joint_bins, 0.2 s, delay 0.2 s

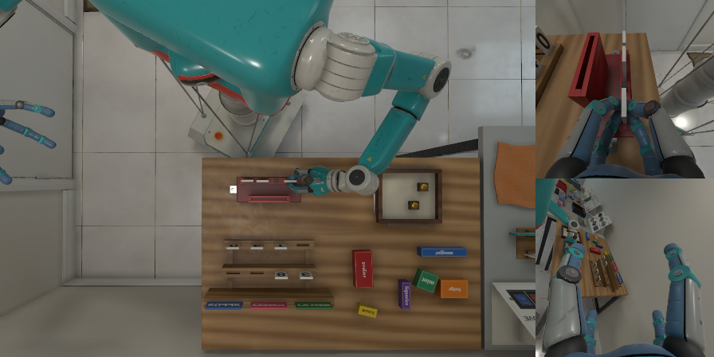R joints 35 47 -5 118 115 -62 64, 406 -145 453, 10 98 -15, 99 -12 -10, 126, tips 0 -73 123, 72 0 123, 0 72 123, -72 0 123. L joints -38 38 8 121 -90 61 -123, 215 324 59, 39 -69 -61, -42 -72 55, 6, tips 0 9 123, 11 0 123, 0 -10 122, -10 0 122. Torso joints 511. Base. Camera 253 265 1048, -1 -1 -100, -49 87 0

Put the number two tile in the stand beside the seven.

128 128 128 128 128 128 128 255 128 128 128 128 128 128 128 128 128 128 128 128 128 128 128 129 128 128 128 27 128 132 129 133 128 129 128 123 129 122 128 129 128 128 128 128
